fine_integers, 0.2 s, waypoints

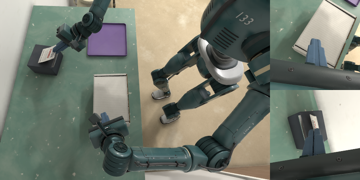R 710 -169 137, 83 2 -55, 54 -23 81, 0. L 572 175 169, 8 -69 -72, -99 -12 1, 0. Base. Camera 544 308 744, -17 -33 -93, -96 28 8
70953,-16914,13724,18355,14712,10061,23,57217,17468,16924,18930,-16670,7514,0,0,0,0

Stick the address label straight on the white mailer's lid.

70269,-15676,16724,18470,14621,9958,6,57216,17368,16778,18843,-16763,7598,0,43,17,1
